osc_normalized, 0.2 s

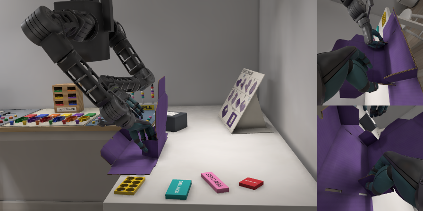R 330 -404 35, 33 4 -94, 37 92 16, 0, tips 12 34 122, 21 46 124, 4 46 124, -13 46 121. L 256 -201 119, 68 6 -73, -33 91 -23, 43, tips 15 -18 125, 21 -76 125, 4 -76 125, -13 -77 122. Base. Camera 565 -1689 422, -14 98 -17, 99 13 -5

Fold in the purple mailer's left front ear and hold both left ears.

[0.001, 0.013, -0.003, 0.000, 0.000, 0.000, 1.00, 0.000, 0.000, 0.000, 0.000, 0.000, 0.000, 0.000, 0.000, 0.000, 0.000, 0.000, 0.000, -0.005, 0.010, -0.014, 0.159, -0.084, -0.135, 0.10, 0.000, 0.000, 0.000, 0.000, 0.000, 0.000, 0.000, 0.000, 0.000, 0.000, 0.000, 0.000, 0.000, 0.000, 0.000]
